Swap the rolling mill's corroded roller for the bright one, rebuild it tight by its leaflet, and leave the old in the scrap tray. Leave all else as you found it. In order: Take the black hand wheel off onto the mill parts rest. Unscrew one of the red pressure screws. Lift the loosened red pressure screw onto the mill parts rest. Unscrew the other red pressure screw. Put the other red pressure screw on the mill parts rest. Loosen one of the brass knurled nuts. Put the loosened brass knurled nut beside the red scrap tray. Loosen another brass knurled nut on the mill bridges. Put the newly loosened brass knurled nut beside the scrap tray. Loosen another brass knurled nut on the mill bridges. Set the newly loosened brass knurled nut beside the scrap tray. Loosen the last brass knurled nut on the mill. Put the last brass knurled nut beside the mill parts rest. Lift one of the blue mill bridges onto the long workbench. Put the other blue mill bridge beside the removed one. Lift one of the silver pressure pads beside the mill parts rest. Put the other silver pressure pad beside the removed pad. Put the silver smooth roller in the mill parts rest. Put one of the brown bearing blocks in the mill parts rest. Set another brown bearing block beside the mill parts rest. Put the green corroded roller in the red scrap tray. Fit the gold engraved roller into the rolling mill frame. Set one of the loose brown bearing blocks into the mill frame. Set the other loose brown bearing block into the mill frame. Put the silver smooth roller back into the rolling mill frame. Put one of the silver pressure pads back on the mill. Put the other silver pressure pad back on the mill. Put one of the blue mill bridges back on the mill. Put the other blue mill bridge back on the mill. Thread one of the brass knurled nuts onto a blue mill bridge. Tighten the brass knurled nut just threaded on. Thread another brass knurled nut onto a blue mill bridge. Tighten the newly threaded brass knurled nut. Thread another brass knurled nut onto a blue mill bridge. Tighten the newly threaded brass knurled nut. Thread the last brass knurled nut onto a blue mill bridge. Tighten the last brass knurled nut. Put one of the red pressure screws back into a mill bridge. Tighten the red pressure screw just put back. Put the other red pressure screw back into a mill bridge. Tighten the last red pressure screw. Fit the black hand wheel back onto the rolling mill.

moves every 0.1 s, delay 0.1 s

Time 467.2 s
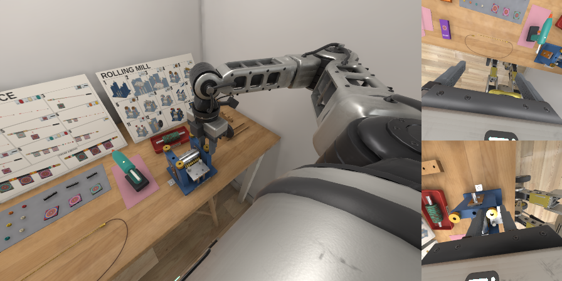C546 R497591321500600500577500437036e568535335 L412536252500600500576500565110e391499185 E460546

R500501500500446500500
R500500500500446500500
R500500500500446500500e499498501
R500500500500446500500
R500500500500446500500
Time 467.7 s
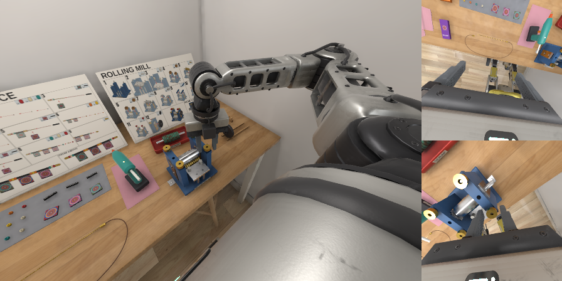C546 R497591321500600499595500533036e568535335 L412536252500600500576500565110e391499185 E460546

R500500499500446500500
R500500500500446500500e501499501
R500500500500446500500
R500500500500447500500
R500500500500446500500e501499501
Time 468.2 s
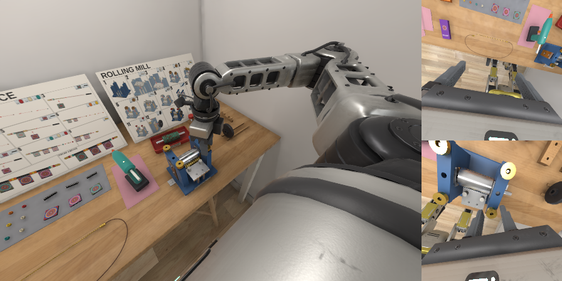C546 R497591321501600500522500598036e568535335 L412536252500600500576500565110e391499185 E460546

R500500500500446500500
R500500500500446500500
R500500500500446500500
R500500500500446500500e501498500
R500500500500446500500
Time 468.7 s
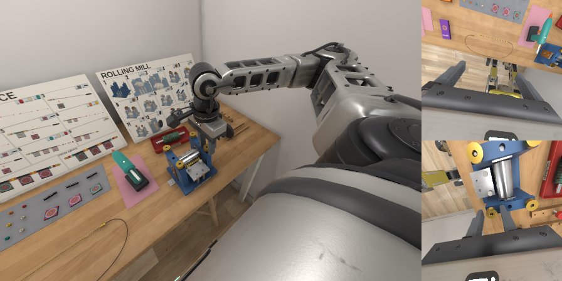C546 R497591321500600500422500563036e568535335 L412536252500600500576500565110e391499185 E460546

R500500500500446500500
R500500500500446500500
R500500500500446500500
R500500500500446500500e500497500 Le501500500
R500500500500446500500
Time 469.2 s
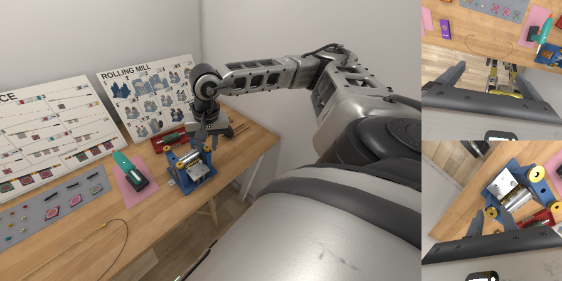C546 R497592321500600500403500476036e568536335 L412537252500600500576500565110e391499185 E460546

R500500500500447500500
R501500500500447499500
R500500500500446499500
R500500500500449500500
R500500500500468500500
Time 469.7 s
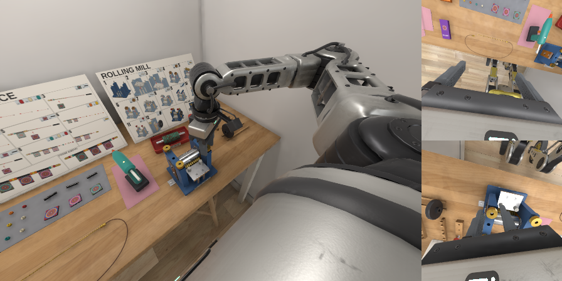C546 R497591321500600500468500405036e568535335 L412536252500600500576500565110e391499185 E460546

hold
hold
hold
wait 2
R500501500
hold
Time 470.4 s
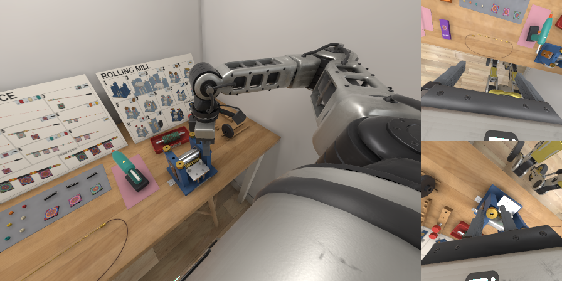C546 R497591321500600500496500400036e568535335 L412536252500600500576500565110e391499185 E460546

hold
hold
R500500500500522500464e501496500 Le500501500
R500500500500545500500
R500499500500553501500
R500500500500554500500
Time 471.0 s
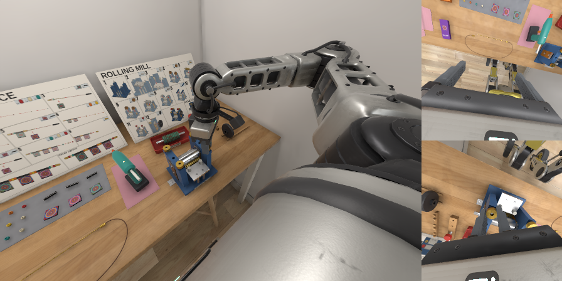C546 R497591321500600500464500407021e568534335 L412536252500600500576500565110e391499185 E460546

R500500500500554500500
R500500500500554500500e500499501
R500500500500554500500
R500500500500554500500
R500500500500554500500
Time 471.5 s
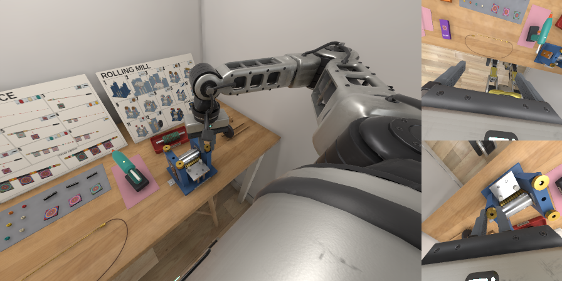C546 R497592321500600500402500481021e568535335 L412536252500600500576500565110e391499185 E460546

R500499500500554500500e501498500 Le500500499
R500499500500554500500
R500499500500554500500
R500499500500554500500
R500499500500554500500e501499501
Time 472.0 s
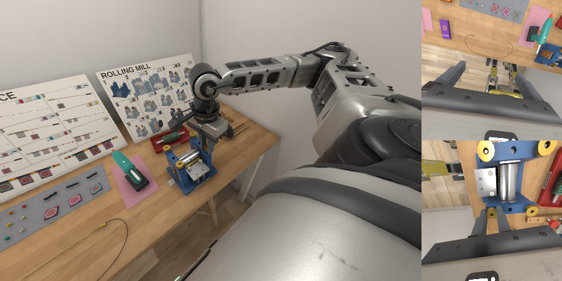C546 R497592321500600500432500574021e568535335 L412536252500600500576500565110e391498185 E460546

R500499500500554500500
R500499500500554500500
R501499500500554500500
R501499500500554500500e501498501
R500499500500555500500
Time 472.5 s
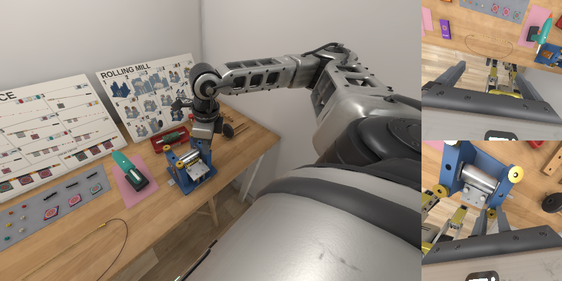C546 R497591321500600500527500596021e568535335 L412536252500600500576500565110e391498185 E460546

R500499500500555500500
R500499500500555500500
R500499500500555500500e501498501
R500500500500555500500
R500500500500555500500
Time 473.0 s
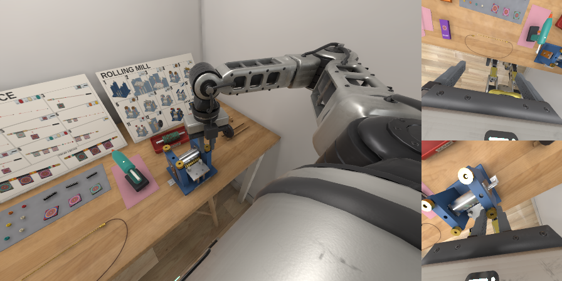C546 R497591321500600500596500528022e568535335 L412536252500600500576500565110e391498185 E460546

R500500500500556500500
R500500500500555500500
R500500500500554500500e500497501
R500500500500551500500
R500500500500533500500
